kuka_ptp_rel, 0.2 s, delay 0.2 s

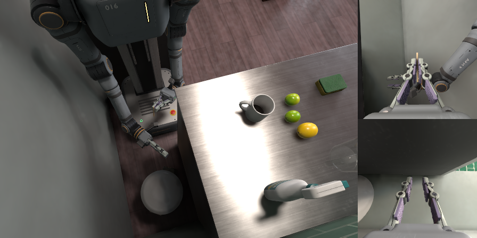R joints 1 -8 40 135 -54 -68, 482 -11 655, 81 58 0, 0 0 100, 26. L joints -21 -7 51 134 -93 16, 273 7 741, 60 -64 48, -71 -70 -5, 3. Torso joints 687. Camera 664 8 1723, -30 9 -95, 27 96 0

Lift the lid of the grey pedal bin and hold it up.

R: PTP_REL {A1 0.04, A2 -0.02, A3 -0.16, A4 0.06, A5 -0.07, A6 -0.12}
L: PTP_REL {A1 0.13, A2 0.01, A3 -0.20, A4 0.01, A5 -0.04, A6 -0.06}
L: GRIP(0.0)
SET_torso({t1 -18.0})
